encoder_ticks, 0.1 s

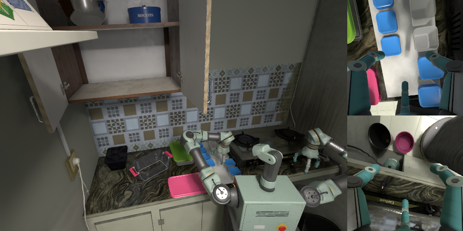R joints 138 77 -108 120 -120 141 81, 325 -401 1014, 0 0 -100, 0 100 0, 118, tips 0 -67 147, 58 34 146, -58 34 146. L joints 122 30 -106 117 -115 97 0, 480 127 973, 33 8 -94, 57 -81 13, 98, tips 0 57 146, 50 -29 147, -50 -29 147. Torso joints 245. Base. Camera -636 398 1864, 90 6 -43, 4 -100 -4
3622,2919,817,3412,681,3650,2973,118,0,-67,147,58,34,146,-58,34,146,3435,2392,837,3379,742,3152,2052,98,0,57,146,50,-29,147,-50,-29,147,245,0,0,2048

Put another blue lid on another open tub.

3621,2919,816,3411,681,3650,2973,118,0,-68,146,58,33,146,-58,33,146,3394,2442,855,3312,699,3183,2327,99,0,57,146,49,-29,147,-49,-29,147,245,0,0,2048
